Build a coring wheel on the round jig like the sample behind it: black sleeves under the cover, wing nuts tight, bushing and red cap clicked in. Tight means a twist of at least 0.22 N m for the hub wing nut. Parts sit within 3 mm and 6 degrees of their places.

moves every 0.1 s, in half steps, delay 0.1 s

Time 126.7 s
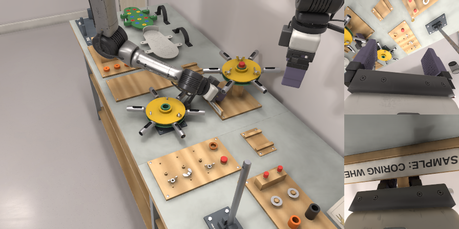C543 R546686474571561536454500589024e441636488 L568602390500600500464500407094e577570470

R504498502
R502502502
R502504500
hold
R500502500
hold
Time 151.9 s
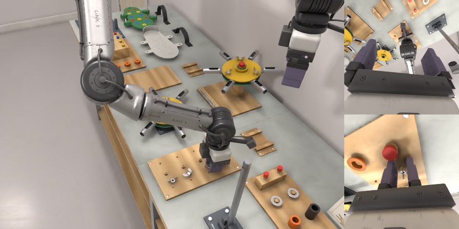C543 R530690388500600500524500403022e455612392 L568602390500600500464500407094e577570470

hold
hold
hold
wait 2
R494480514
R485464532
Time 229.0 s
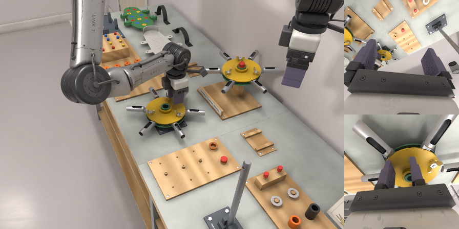C543 R500677454500600500542500409032e442618398 L568602390500600500464500407094e577570470

R458500479500456500500
R466500491500458500500
R478500502500458500500
R488500516500456502500
R494500530500456502500
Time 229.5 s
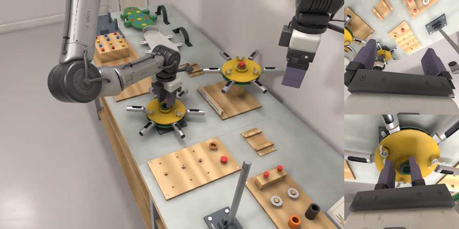C543 R492677450501600500576499435031e438611391 L568602390500600500464500407094e577570470

R505500544500458502500
R515500554500458500500
R523500558500456500500e566520519
R527500558502456500500
R527500544500458500500
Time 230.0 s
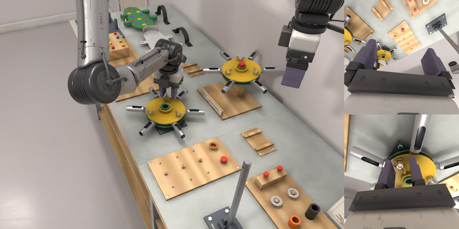C543 R495677462500600500595500470032e450615394 L568602390500600500464500407094e577570470

R522500528500458500500
R520500512500456500500
R522500494500456500500
R522498476500458500500
R519498462500458500500
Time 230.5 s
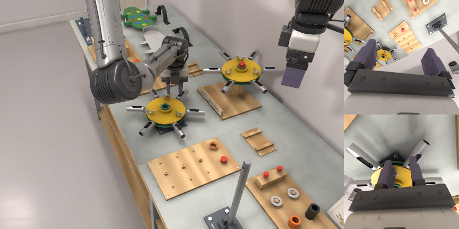C543 R500677466500600500600500509032e463614396 L567602390500600500464500407094e577570470

R513500454500458500500
R513500450500456498500
R501500464500456500500
R490500478500456500500
R480500492500456500500
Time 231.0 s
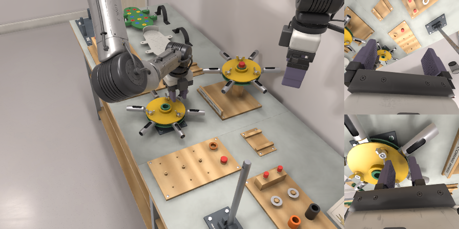C543 R502677457500600500589500546031e467605388 L568602390500600500464500407094e577570470

R472500502498458500500
R460500519498458502500
R455500533500458500500
R453500541500462502500
R457502545500470502500e506524520
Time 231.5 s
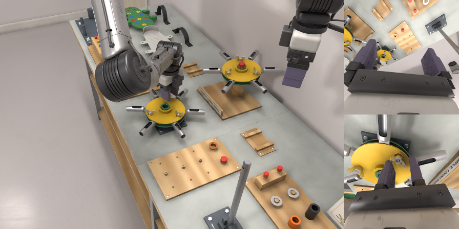C543 R495677459501600500568500573032e470603387 L568602390500600500464500407094e577570470

R477502542500482500500e492532526
R493502538e492532526
R510502528
R530502518
R546502501
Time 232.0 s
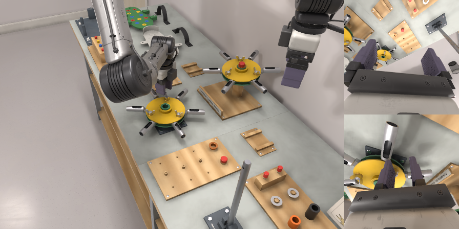C543 R490678469500600499556501583032e470609393 L567602390500600500464500407094e577570470

R554500487
R554500471
R557500459
R531500455
R505500462
